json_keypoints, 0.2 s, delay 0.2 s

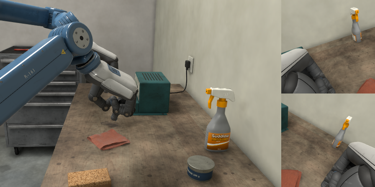R 709 -78 151, -7 24 -97, 97 23 -2, 0, tips 30 62 114, 25 68 177, 9 62 106, -14 57 94, -32 55 85. L 658 181 161, 8 -25 -96, -96 -28 0, 0, tips 30 -63 114, 25 -67 176, 9 -62 106, -14 -57 94, -31 -55 85. Camera 762 -856 469, 3 95 -30, 100 -2 4
{"right": {"points": [718.3, -107.0, 267.7, 699.7, -80.8, 151.6, 719.2, -76.2, 151.3], "thumb": [30.2, 62.3, 114.0], "index": [24.8, 68.0, 176.9], "middle": [9.1, 62.2, 106.0], "ring": [-14.1, 56.8, 94.2], "little": [-31.9, 55.3, 85.3]}, "left": {"points": [649.0, 211.3, 276.9, 648.5, 177.9, 161.2, 667.7, 183.6, 161.3], "thumb": [30.1, -62.7, 114.2], "index": [24.6, -66.9, 176.5], "middle": [8.6, -61.5, 105.7], "ring": [-13.9, -56.8, 94.2], "little": [-31.4, -55.0, 84.6]}}

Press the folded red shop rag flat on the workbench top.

{"right": {"points": [686.3, -146.2, 297.9, 671.5, -131.2, 179.4, 691.1, -127.0, 179.1], "thumb": [30.2, 62.4, 113.6], "index": [24.7, 67.9, 177.1], "middle": [9.1, 62.3, 105.9], "ring": [-14.3, 57.2, 94.7], "little": [-31.4, 54.5, 85.7]}, "left": {"points": [606.9, 238.2, 306.8, 601.9, 218.0, 188.2, 621.5, 222.4, 188.4], "thumb": [30.7, -62.9, 114.8], "index": [24.3, -67.4, 177.0], "middle": [8.6, -61.5, 105.6], "ring": [-14.2, -56.9, 94.7], "little": [-31.3, -54.8, 84.8]}}
